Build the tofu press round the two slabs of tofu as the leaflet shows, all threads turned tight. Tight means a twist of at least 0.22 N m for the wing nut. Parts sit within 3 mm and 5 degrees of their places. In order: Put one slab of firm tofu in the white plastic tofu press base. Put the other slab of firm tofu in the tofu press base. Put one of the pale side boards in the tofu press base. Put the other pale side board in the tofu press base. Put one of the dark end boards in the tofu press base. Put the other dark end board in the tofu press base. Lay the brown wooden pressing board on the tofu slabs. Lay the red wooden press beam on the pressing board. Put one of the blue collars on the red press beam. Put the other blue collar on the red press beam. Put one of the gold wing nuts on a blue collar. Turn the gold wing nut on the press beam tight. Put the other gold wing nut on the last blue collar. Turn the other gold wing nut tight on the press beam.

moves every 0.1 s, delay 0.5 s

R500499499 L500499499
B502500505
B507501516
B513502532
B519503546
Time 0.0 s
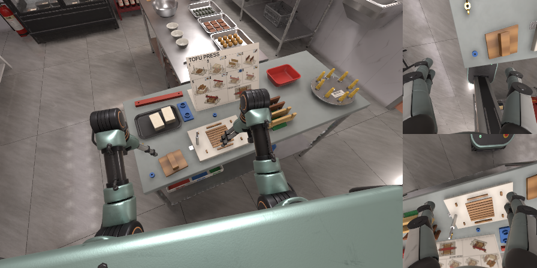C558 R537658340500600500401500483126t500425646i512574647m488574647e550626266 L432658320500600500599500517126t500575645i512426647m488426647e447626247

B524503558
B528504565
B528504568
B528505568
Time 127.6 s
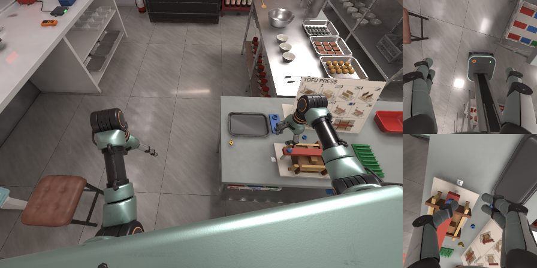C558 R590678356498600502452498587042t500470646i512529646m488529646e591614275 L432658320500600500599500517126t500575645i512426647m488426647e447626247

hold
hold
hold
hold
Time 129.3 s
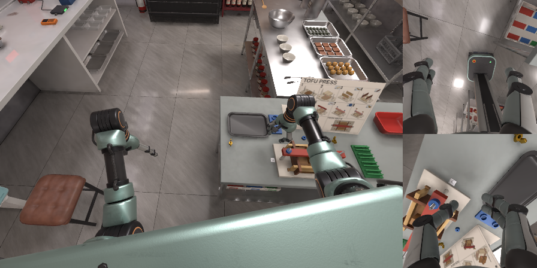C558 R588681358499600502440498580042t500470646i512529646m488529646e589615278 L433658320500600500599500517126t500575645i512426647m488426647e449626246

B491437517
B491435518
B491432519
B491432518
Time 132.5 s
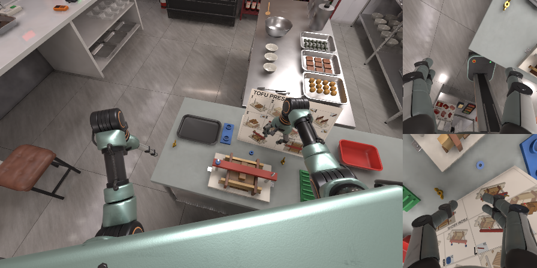C558 R581688357499600501426498567045t500468646i512531646m488531646e579618278 L432658320500600500599500517126t500575645i512426647m488426647e447626247

R495509498500495500500
R499504498
hold
hold
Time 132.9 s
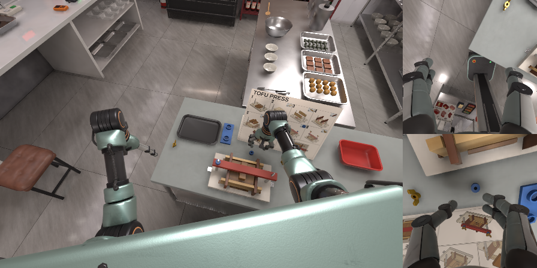C558 R568704354500600500405500532046t500468646i512531646m488531646e569621279 L432658320500600500599500517126t500575645i512426647m488426647e448626247

hold
R499503499t500505500i500495500m500495500
R500508499
R500513499
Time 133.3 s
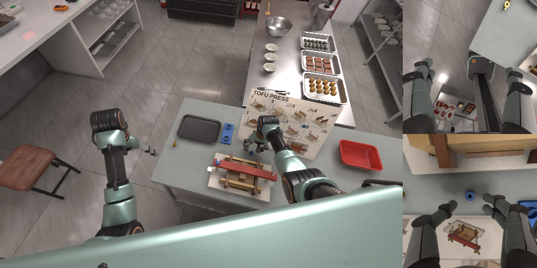C558 R566708354500600500403500525046t500468646i512531646m488531646e567621280 L432658320500600500599500517126t500575645i512426647m488426647e447626247

R500517500t500503500
R499515499t500507498i500495499m500495499
R499510499t500501500i500499500m500499500
R500504499t500499500
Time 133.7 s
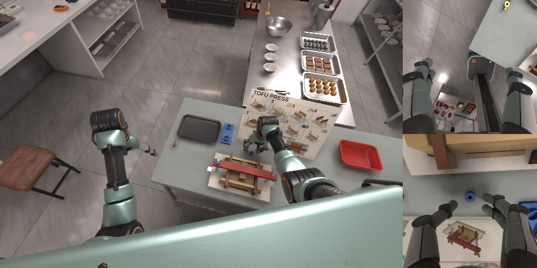C558 R566710354500600500403500525042t500470646i512529646m488529646e567620280 L432658320500600500599500517126t500575645i512426647m488426647e447626247

R500500499
hold
hold
R500499499t500504500i500497500m500497500
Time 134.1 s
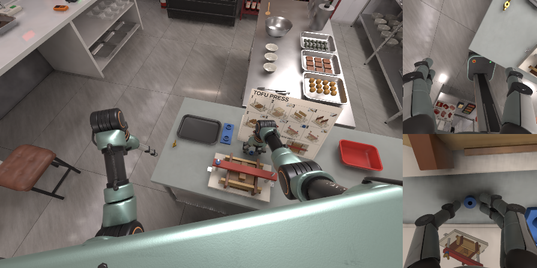C558 R566717354500600500403500525031t500476645i512524646m488525646e565618284 L432658320500600500599500517126t500575645i512426647m488426647e447626246

Ri500496500m500496500
Rt500504500i500496500
Rt500504500i500496500m500496500
Rt500504500i500496500m500496500
Rt500504500i500496500m500496500
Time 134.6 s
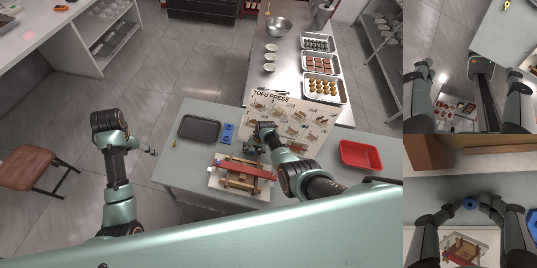C558 R566718354500600500403500525034t500474645i512525646m488525646e564618286 L432658320500600500599500517126t500575645i512426647m488426647e447626247

Rt500504500i500496500m500496500
Rt500504500i500496500m500496500
Rt500504500i500496500m500496500
Rt500499500i500501500m500499500
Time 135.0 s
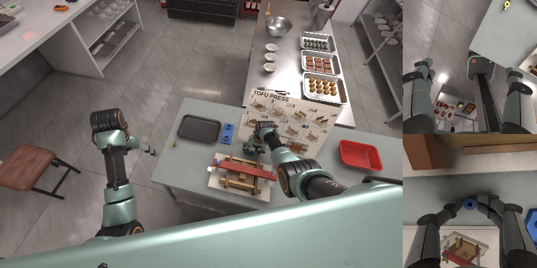C558 R566718354500600500403500525024t500479645i512520646m488521646e564618286 L432658320500600500599500517126t500575645i512426647m488426647e447626247

Rt500505498i500496499m500497499
Rt500511496i500492497m500493497
Rt500515494i500488496m500489496
R500496499
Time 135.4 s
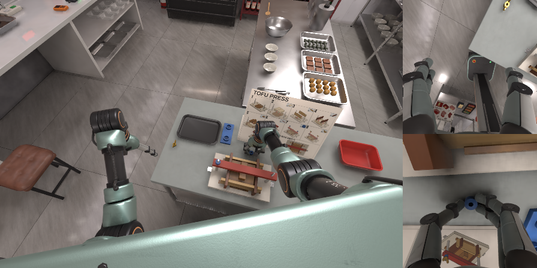C558 R566717354500600500403500525017t500482645i512517647m488517646e564618286 L432658320500600500599500517126t500575645i512426647m488426647e447626247

R500491498t500514494m500489496
R500483496501498500500i500489496
R501476493501494500500
R503468487500487500500
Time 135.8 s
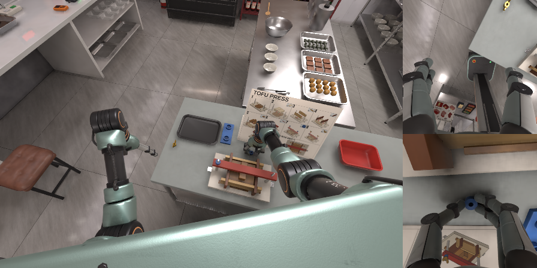C558 R566718354500600500403500525014t500484645i512516646m488516646e564618286 L432658320500600500599500517126t500575645i512426647m488426647e447626247

R504462482500481500500
R506460477500475500500
R506462473499472500500
R507462472499470500500
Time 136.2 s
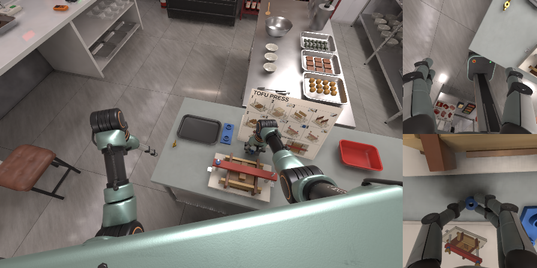C558 R566713353500600500403500523014t500485645i512516646m488516646e566620281 L432658320500600500599500517126t500575645i512426647m488426647e447626246

R507464473499470500500
R507469473499470500500
R507474472500470500500
R507480472500470500500
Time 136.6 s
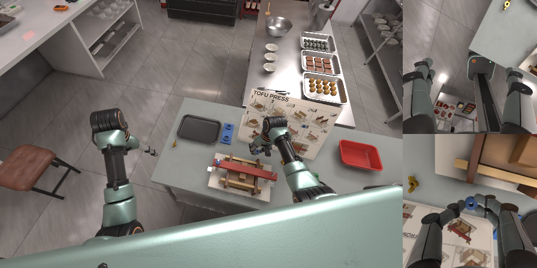C558 R569697345500600501400500491014t500485645i512516646m488516646e573624268 L432658320500600500599500517126t500575645i512426647m488426647e447626247

R507485472499470500500
R506489472499470500500
R506491472500470500500
R506495475500473500500
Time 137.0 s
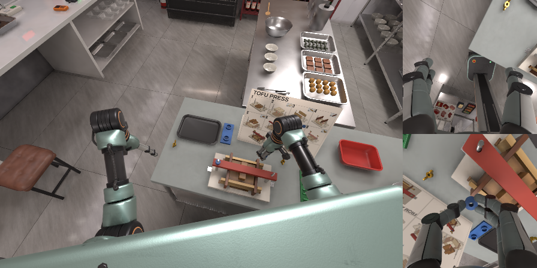C558 R571682334500600500414500449014t500485645i512516646m488516646e584623256 L432658320500600500599500517126t500575645i512426647m488426647e447626247

R505500479500478500500
R503506485500484500500
R501509490499491500500
R500509495499496500500
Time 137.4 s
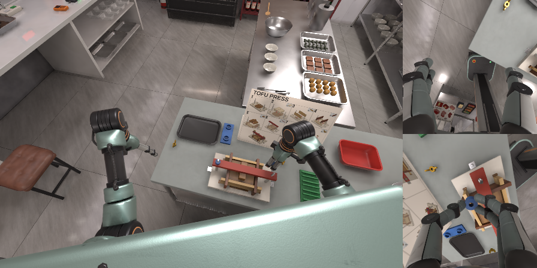C558 R574676322500600500446500416014t500485645i512516646m488516646e596618247 L432658320500600500599500517126t500575645i512426647m488426647e447626247

R500506498
R500503499
hold
hold
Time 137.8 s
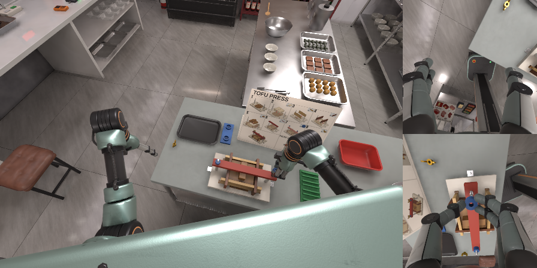C558 R576678314500600500474500403014t500485645i512516646m488516646e603612239 L432658321500600500599500517126t500575645i512426647m488426647e447626247

hold
R499500500
R499502501499500499500
R500506501498500499500
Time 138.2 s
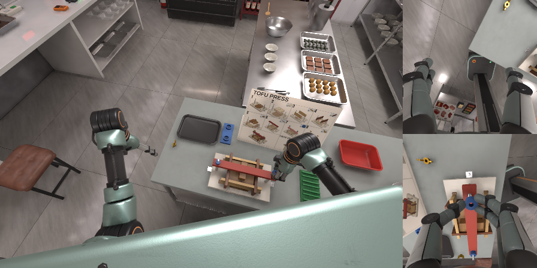C558 R577680313500600500475500403014t500485645i512516646m488516646e602613239 L432658320500600500599500517126t500575645i512426647m488426647e447626247

R500511500498500500500
R500515499
R500515498
R499511499
R499506499
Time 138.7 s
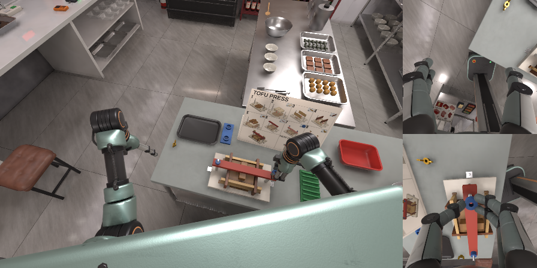C558 R576681314501600499475499403014t500485645i512516646m488516646e600615240 L432658320500600500599500517126t500575645i512426647m488426647e447626247

hold
hold
hold
Rt500507498i500494498m500494498
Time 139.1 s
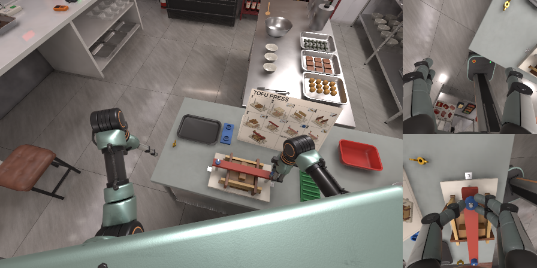C558 R577687314500600497475497403014t500485645i512516646m488516646e597617239 L432658320500600500599500517126t500575645i512426647m488426647e447626247

Rt500499500i500499500m500499500
Rt500498500i500502500m500502500
Rt500498500i500503500m500503500
Rt500497500i500504500m500504500
Rt500492500i500508500m500509500
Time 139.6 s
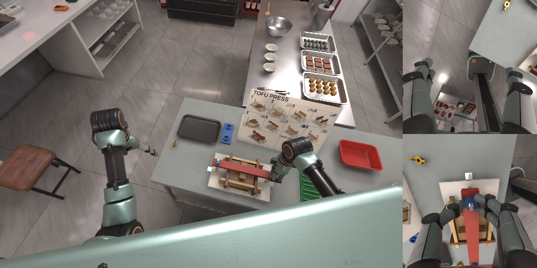C558 R577689314501600497475497403014t500484645i512516646m488516646e596617239 L432658320500600500599500517126t500575645i512426647m488426647e447626247

Rt500491500i500509500m500509500
Rt500492500
hold
hold
R499496499
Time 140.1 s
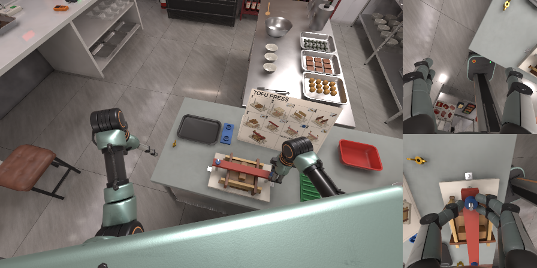C558 R577689314501600497475498403020t500481645i512518646m488518646e596617239 L432658320500600500599500517126t500575645i512426647m488426647e447626247

R499491499
R501483500500502499500
R503477501500504499500
R506476504500510500500
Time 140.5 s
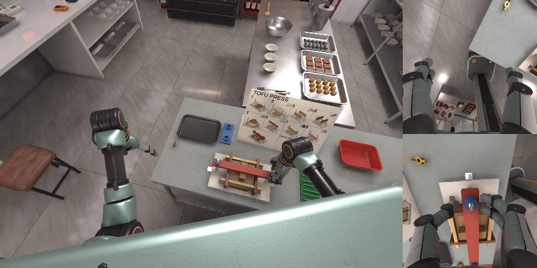C558 R577689314501600497475498403037t500472645i512527647m488527646e596617239 L432658320500600500599500517126t500575645i512426647m488426647e447626247

R510480508500518500500
R514488513501526500500
R518496517501532500500
R520501518501535499500
